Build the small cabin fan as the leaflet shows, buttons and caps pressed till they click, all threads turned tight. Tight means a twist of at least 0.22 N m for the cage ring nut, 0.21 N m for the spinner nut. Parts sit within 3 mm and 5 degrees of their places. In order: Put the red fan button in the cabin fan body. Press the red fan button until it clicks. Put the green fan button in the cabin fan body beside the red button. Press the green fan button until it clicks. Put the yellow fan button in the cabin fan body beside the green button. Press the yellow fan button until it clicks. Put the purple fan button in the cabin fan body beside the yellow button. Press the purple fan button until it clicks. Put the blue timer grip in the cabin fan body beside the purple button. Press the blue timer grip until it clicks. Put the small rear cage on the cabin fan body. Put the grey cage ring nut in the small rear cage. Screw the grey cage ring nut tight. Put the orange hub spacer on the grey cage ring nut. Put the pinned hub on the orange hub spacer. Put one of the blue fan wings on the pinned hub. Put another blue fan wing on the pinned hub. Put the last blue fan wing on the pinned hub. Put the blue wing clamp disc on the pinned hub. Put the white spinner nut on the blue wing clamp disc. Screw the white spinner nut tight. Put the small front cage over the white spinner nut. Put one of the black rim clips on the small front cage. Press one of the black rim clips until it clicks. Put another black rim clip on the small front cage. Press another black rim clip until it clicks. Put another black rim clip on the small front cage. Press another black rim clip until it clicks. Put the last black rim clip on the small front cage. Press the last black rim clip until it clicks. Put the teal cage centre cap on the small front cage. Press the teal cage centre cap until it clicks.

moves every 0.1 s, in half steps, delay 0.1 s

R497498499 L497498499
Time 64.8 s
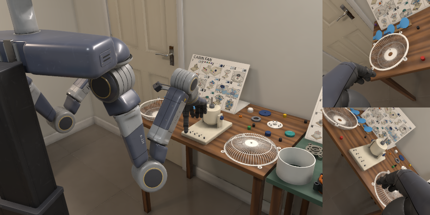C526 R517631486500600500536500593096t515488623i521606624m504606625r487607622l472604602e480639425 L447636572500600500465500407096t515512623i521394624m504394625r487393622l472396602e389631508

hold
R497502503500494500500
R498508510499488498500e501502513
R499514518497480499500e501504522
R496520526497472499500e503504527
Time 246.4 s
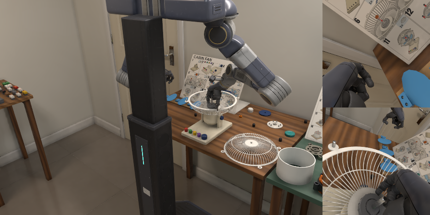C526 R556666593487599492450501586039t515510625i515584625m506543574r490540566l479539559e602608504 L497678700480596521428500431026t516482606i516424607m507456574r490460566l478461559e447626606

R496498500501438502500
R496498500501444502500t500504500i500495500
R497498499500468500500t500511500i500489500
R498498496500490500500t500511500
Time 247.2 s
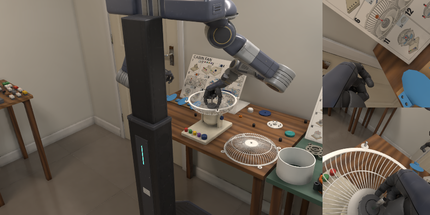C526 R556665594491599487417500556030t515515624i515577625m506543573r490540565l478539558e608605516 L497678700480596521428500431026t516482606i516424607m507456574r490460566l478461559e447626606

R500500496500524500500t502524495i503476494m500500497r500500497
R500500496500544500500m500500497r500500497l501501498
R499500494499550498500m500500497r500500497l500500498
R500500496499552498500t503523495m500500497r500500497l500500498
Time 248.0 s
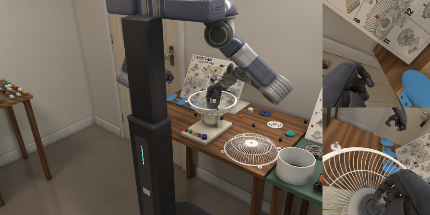C526 R556666593485599495470500595029t515516624i514577625m506543565r490541558l479541553e595612497 L497678700480596521428500431026t516482606i516424607m507456574r490460566l478461559e447626606

R499500494499552498500t503523495m500501498r499501499l500501498
R498500496499552498500
R498500496500550500500
R500500496500546500500m500501499r500502499e463514490
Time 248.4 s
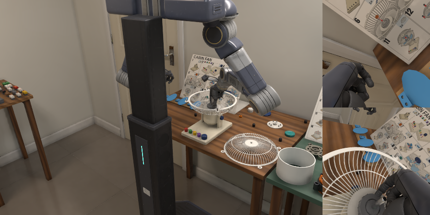C526 R556666593484599501504500600029t515516624i514577625m506544563r490541557l478541551e581618490 L497678700480596521428500431026t516482606i516424607m507456574r490460566l478461559e447626606

R499500498500528500500
R499500498
hold
hold
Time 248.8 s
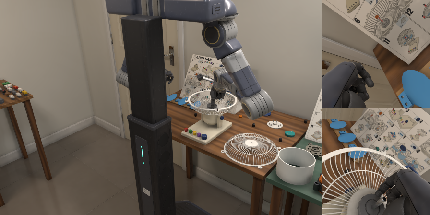C526 R556666593484599504521500598030t515516624i514576625m506545562r490543556l478542551e579619489 L497678700480596521428500431026t516482606i516424607m507456574r490460566l478461559e447627606

Rt502517497i503483497
Rt501505500i501495500
Rt500499500i500501500
Rt499498500i499502500
Rt500497500i500503500
Rt500496500i500504500m500500501
Rt500495500i500505500m500499505r500499502l500499501
Rt500497500i500503500m500499506r500498506l500498505
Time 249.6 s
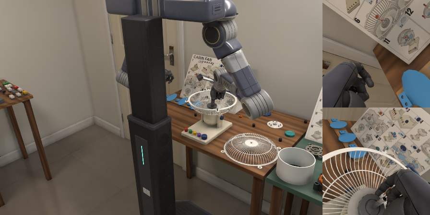C526 R556666593484599503521500598037t515511625i514582625m506545563r490543556l478542551e579619489 L497678700480596521428500431026t516482606i516424607m507456574r490460566l478461559e447627606

Rt500499500i501501500m500500506r500499504l500499504
Rm500500506r500497504l501499506
Rm500499505r500498504
Rm500499504l501499504
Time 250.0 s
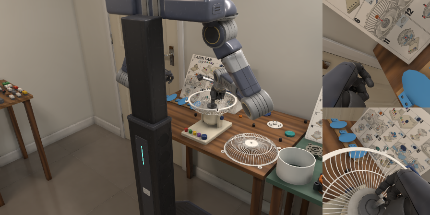C526 R556666593484599503521500598039t515509625i515583625m506544571r490540562l478539557e579619489 L497678700480596521428500431026t516482606i516424607m507456574r490460566l478461559e447627606

Rl500500502
Rr500500502
Rr500501501
R499500498499494498500r500501501
R499500498499464498500
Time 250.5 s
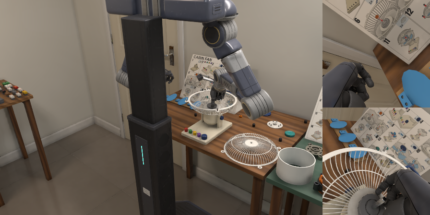C526 R556666593484599503520500598039t515509625i515583625m506543574r490540565l478539559e580619490 L497678700480596521428500431026t516482606i516424607m507456574r490460566l478461559e447627606

R499500498500436500500
R500500500501424502500
R501500502501422502500
R499498503500422500500e597430577
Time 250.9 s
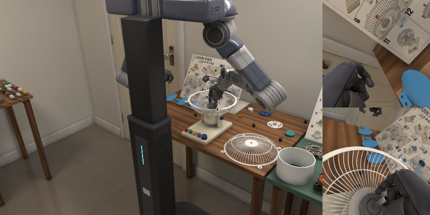C526 R557666593485599494466501594039t515509625i515583625m506543574r490540566l478539559e602607500 L497678700480596521428500431026t516482606i516424607m507456574r490460566l478461559e447627606

R496498502500422500500
R494498501501422502500
R491496500502430504500t500504500i500495500
R493496499501458502500t500511500i500489500
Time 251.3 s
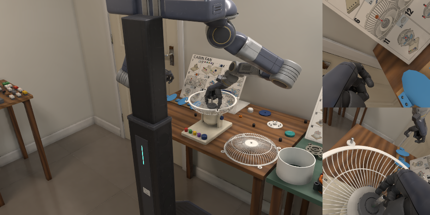C526 R556666594491599487421500561038t515510625i515582625m506543574r490540566l478539559e612598517 L497678700480596521428500431026t516482606i516424607m507456574r490460566l478461559e447626606

Rt500511500
Rt500503500i500497500
Rt501511498i502489498m500500498r500500498l501500498
Rt502519496i503480495m500500497r500500497
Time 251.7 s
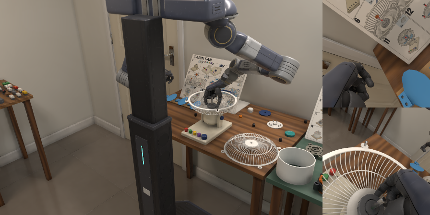C526 R556665594491599487417500556030t515515625i515578626m506543574r490540566l478539559e613598519 L497678700480596521428500431026t516482606i516424607m507456574r490460566l478461559e447626606

R498500496500506500500t502521496i502478495m500500497r500500497l501500497
R500500496500524500500t502523495i502476494m500500497r500500497
R500500496500542500500m500500497r500500497l501500498
R502500495500550500500m500500497r500500497l500500498
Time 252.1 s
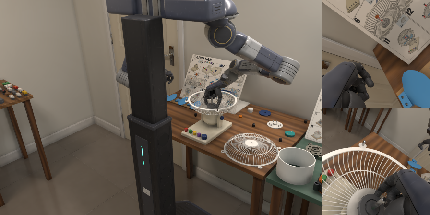C526 R556666594489599488428500570028t514517624i515576625m506544570r490540561l479539556e612599514 L497678700480596521428500431026t516482606i516424607m507456574r490460566l478461559e447626606

R502500495500552500500m500500497r500500497l500500498
R500500496500552500500
R500500496500552500500i503476495m500500497r500501498l500501498
R500500496500552500500
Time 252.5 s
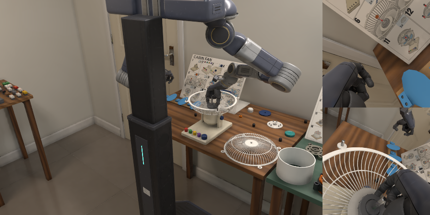C526 R556666593486599493456500590028t514517624i515576625m506544567r490540559l479539554e606603503 L497678700480596521428500431026t516482606i516424607m507456574r490460566l478461559e447626606

R500500496499552498500m500500497r500501498l500501498
R500500496499552498500
R500500496500552500500t507522496m500501498r499501499l500501499
R501502497500554500500
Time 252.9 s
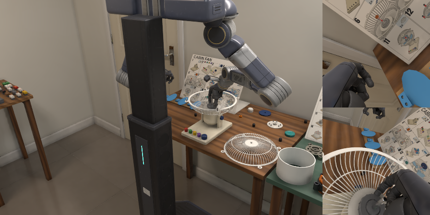C526 R556666593484599499498500600028t510518624i517577626m506544563r490541557l478541552e590614493 L497678700480596521428500431026t516482606i516424607m507456574r490460566l478461559e447626606

R501500497499548498500
R503500497499530498500t511522496m500501500r500502499l500501499e471514493
Rt514522496i500475494
R499500498
